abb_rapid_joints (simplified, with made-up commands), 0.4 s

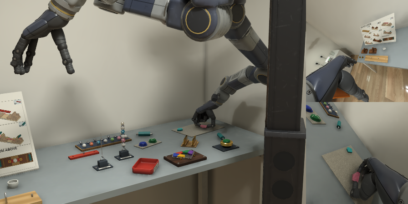R joints -50 -43 84 63 83 -43 -62, 217 -592 8, 0 0 -100, 97 -25 0, 17, tips 17 24 107, 17 68 108, 6 44 68, -10 40 60, -21 40 55. L joints -15 103 75 107 -70 -101 -89, 423 395 440, 0 0 -100, -100 0 0, 96, tips 15 12 123, 21 -106 124, 4 -106 125, -13 -107 122, -28 -104 102. Torso joints 739. Base. Camera -78 1244 586, 27 -93 -24, -96 -27 -3
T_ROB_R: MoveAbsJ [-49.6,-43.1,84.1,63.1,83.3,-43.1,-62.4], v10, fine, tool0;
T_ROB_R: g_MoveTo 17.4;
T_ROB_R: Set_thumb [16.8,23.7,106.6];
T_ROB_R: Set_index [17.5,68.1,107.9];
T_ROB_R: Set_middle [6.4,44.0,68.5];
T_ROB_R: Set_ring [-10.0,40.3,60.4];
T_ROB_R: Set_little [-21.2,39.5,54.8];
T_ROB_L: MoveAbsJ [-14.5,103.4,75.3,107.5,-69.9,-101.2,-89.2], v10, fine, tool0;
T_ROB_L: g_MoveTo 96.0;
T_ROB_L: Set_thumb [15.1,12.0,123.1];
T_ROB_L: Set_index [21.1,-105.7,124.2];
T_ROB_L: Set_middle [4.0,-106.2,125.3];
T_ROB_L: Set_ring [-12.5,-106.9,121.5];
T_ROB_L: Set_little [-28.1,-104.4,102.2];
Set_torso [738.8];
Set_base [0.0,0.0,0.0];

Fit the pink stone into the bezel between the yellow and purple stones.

T_ROB_R: MoveAbsJ [-49.5,-43.2,84.0,63.5,83.1,-43.2,-61.9], v10, fine, tool0;
T_ROB_R: g_MoveTo 2.8;
T_ROB_R: Set_thumb [16.9,25.6,105.3];
T_ROB_R: Set_index [18.1,63.0,106.4];
T_ROB_R: Set_middle [6.4,44.0,65.0];
T_ROB_R: Set_ring [-10.0,40.8,58.2];
T_ROB_R: Set_little [-21.3,40.5,52.4];
Set_base [0.1,-0.1,0.0];
